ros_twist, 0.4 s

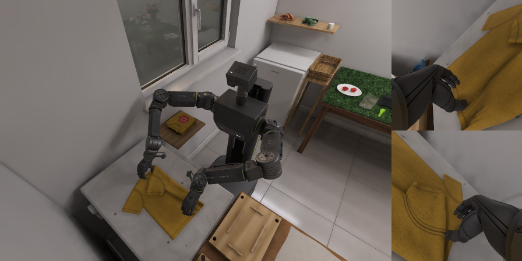R 624 -225 897, -3 0 -100, 100 1 -3, 38, tips 13 14 105, 17 65 105, 3 64 105, -11 65 102, -23 66 91. L 618 75 894, -3 0 -100, -100 -1 3, 36, tips 12 -15 104, 18 -64 105, 4 -64 105, -11 -64 102, -23 -66 91. Base. Camera 876 364 1843, -52 -45 -72, -63 77 -3

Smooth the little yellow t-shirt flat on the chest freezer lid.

right_twist: {linear: {x: -0.013, y: -0.008, z: -0.004}, angular: {x: 0.00, y: 0.00, z: 0.00}}
right_gripper: {position: 0.038}
right_thumb: {thumb_x: 0.000, thumb_y: 0.000, thumb_z: 0.000}
right_index: {index_x: 0.000, index_y: 0.000, index_z: 0.000}
right_middle: {middle_x: 0.000, middle_y: 0.000, middle_z: 0.000}
right_ring: {ring_x: 0.000, ring_y: 0.000, ring_z: 0.000}
right_little: {little_x: 0.000, little_y: 0.000, little_z: 0.000}
left_twist: {linear: {x: -0.003, y: -0.002, z: -0.003}, angular: {x: 0.00, y: 0.01, z: 0.00}}
left_gripper: {position: 0.036}
left_thumb: {thumb_x: 0.000, thumb_y: 0.000, thumb_z: 0.000}
left_index: {index_x: 0.000, index_y: 0.000, index_z: 0.000}
left_middle: {middle_x: 0.000, middle_y: 0.000, middle_z: 0.000}
left_ring: {ring_x: 0.000, ring_y: 0.000, ring_z: 0.000}
left_little: {little_x: 0.000, little_y: 0.000, little_z: 0.000}
cmd_vel: {linear: {x: 0.000, y: 0.000}, angular: {z: 0.000}}
